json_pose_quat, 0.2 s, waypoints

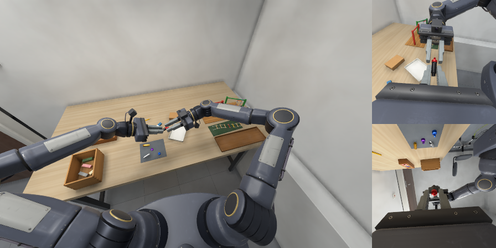R 456 24 191, -25 94 -23, -97 -25 2, 24. L 445 64 191, 23 -85 -47, -97 -26 0, 13. Camera 50 -11 676, 65 -9 -76, -14 -99 0
{"right": {"position": [0.456, 0.024, 0.191], "rotation": [0.372, -0.617, 0.486, 0.495], "gripper": 0.024}, "left": {"position": [0.445, 0.064, 0.191], "rotation": [0.315, 0.680, -0.522, 0.407], "gripper": 0.013}}

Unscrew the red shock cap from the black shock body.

{"right": {"position": [0.456, 0.024, 0.192], "rotation": [0.243, -0.484, 0.620, 0.568]}, "left": {"gripper": 0.000}}
